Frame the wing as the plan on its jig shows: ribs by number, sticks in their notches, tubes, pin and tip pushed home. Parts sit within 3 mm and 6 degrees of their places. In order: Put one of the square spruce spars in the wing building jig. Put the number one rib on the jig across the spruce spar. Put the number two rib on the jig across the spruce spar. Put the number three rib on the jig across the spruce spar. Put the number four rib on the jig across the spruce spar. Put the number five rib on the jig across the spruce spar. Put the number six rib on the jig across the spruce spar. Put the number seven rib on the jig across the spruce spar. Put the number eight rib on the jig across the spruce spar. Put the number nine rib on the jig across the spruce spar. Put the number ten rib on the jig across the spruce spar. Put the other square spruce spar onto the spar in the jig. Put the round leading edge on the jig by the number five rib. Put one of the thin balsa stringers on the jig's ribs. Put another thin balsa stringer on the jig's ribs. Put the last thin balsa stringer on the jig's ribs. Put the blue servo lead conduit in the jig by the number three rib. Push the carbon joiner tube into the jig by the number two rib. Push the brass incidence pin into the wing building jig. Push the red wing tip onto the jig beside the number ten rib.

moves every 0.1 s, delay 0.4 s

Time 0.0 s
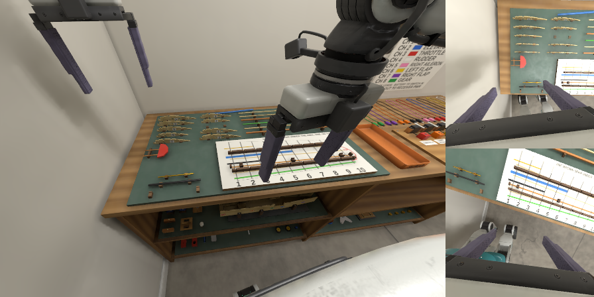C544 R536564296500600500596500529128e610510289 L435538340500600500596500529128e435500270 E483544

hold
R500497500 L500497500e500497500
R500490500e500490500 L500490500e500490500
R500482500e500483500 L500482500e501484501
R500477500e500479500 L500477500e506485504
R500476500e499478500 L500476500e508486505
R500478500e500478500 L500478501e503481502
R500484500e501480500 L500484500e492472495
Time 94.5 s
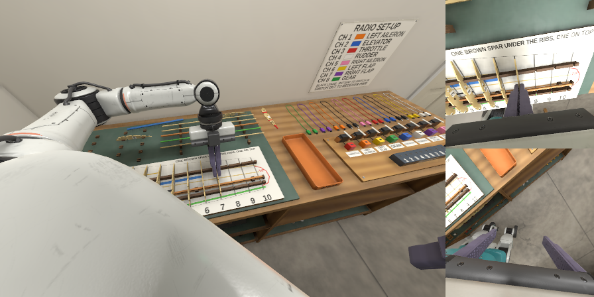C549 R577562242500600500583500444128e618508180 L494612314507594466598500520002e415552326 E534549

L500501500
L500503501
L500503501
L500503500
hold
L500502500
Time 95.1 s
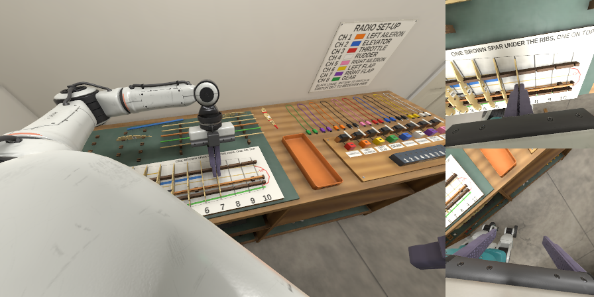C549 R577562242500600500583500444128e618508180 L494612314507594466598500520002e415552326 E534549

L500503500
L500503500
hold
hold
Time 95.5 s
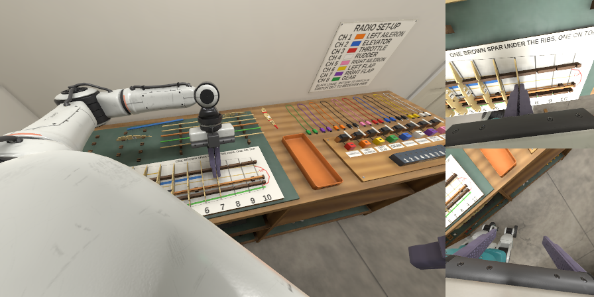C549 R577562242500600500583500444128e618508180 L494614314507594466598500520002e415553326 E534549

hold
L500501500
L500502500500500500520
hold
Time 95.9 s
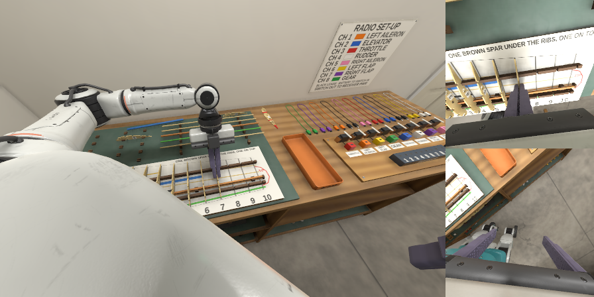C549 R577562242500600500583500444128e618508180 L494615314507594466598500520002e415553325 E534549

hold
hold
hold
hold
L500498500
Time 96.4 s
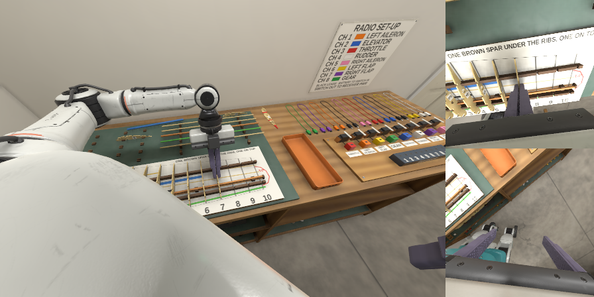C549 R577562242500600500583500444128e618508180 L494615315507594466598500520013e415553325 E534549

L500487500
L498475501500501500500
L486474508501506500500
L473480514500512500500
L465491518500516500500
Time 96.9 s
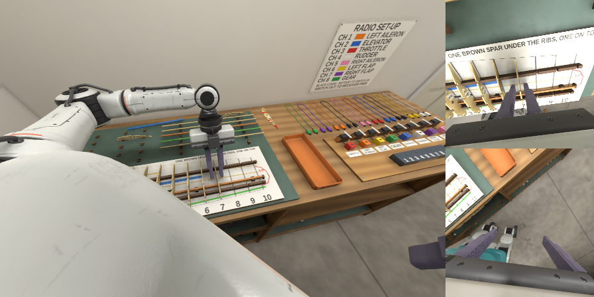C549 R577562242500600500583500444128e618508180 L494614314507594466598500520022e415553325 E534549

L461500521500518501500
L459503521500518501500
L460503521500518500500
L460503522500519500500
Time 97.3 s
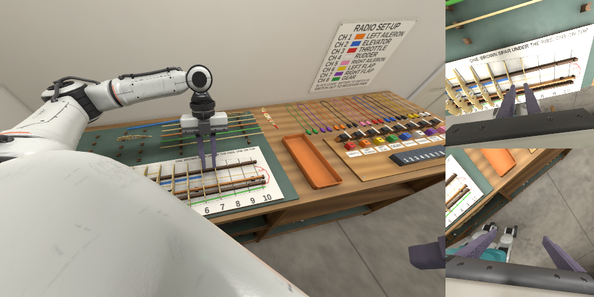C549 R577562242500600500583500444128e618508180 L486604319503594466600499508022e412549325 E534549

L460503522500519501500
L460503522500519501500
L460503522500518500500
L460503522501518500500
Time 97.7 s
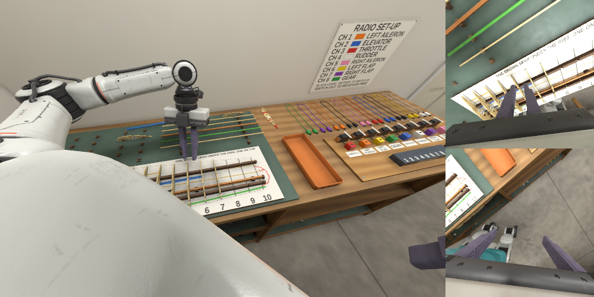C549 R577562242500600500583500444128e618508180 L468605328494594466598499480022e404547321 E534549

L461504522501519501500
L461503522501519501500
L461503523500519500500
L461503523500519500500
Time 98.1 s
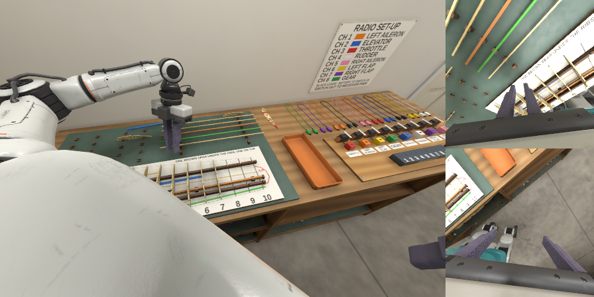C549 R577562242500600500583500444128e618508180 L450607338485594469589499454022e399545317 E534549

L461503522501518501500
L461503522501518501500
L461503523500519500500
L461503523500519500500
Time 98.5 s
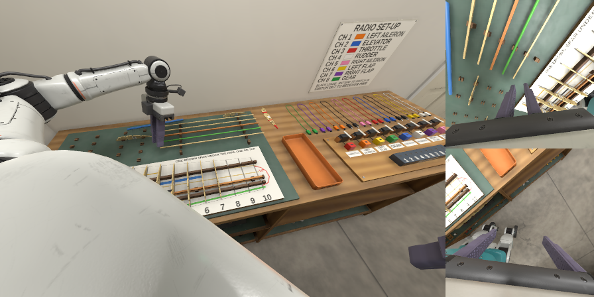C549 R577562242500600500583500444128e618508180 L432608348477594475572499430022e394543314 E534549

L462503523501518500500
L464503521501517500500
L468502519501516500500
L475502515501512501500
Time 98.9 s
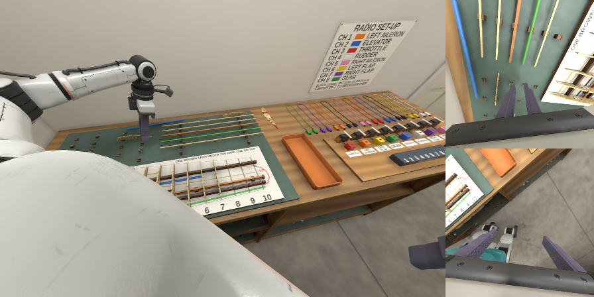C549 R577562242500600500583500444128e618508180 L415610358470594482550499413022e390541310 E534549

L483501511500509501500
L490501506500505500500
L496500503501502500500
hold
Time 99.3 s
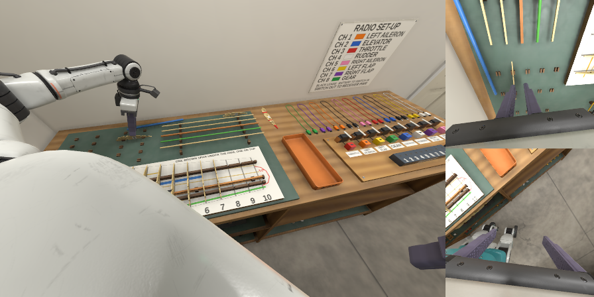C549 R577562242500600500583500444128e618508180 L400611367467594490527500404022e388539307 E534549

L500500500
L500500500500500500500
hold
hold
